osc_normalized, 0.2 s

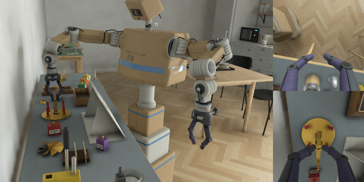R 459 -372 133, -1 3 -100, -87 49 2, 14, tips 0 -15 146, 0 16 146. L 368 582 156, 0 0 -100, 26 97 0, 27, tips 0 22 146, 0 -21 146. Base. Camera 1186 983 653, -70 -64 -31, -68 73 3

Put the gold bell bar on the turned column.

[-0.004, 0.002, -0.014, 0.000, 0.000, 0.000, 1.00, 0.000, 0.000, 0.000, 0.000, 0.000, 0.000, 0.000, 0.000, 0.000, 0.000, 0.000, 0.000, 0.58, 0.000, 0.000, 0.000, 0.000, 0.000, 0.000, 0.000, 0.000, 0.000]
